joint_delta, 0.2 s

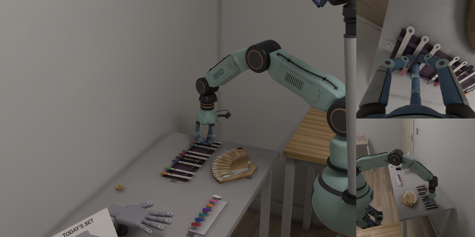R joints 20 59 63 6 53 -116, 584 -217 812, -1 5 -100, -4 100 5, 13, tips 0 -15 147, 12 7 147, -12 7 147. Torso joints 282. Base. Camera -230 1511 1753, 44 -80 -40, -88 -47 -3

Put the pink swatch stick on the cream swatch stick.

R500503499500498500501t500500500i500500500m500500500 B500500500
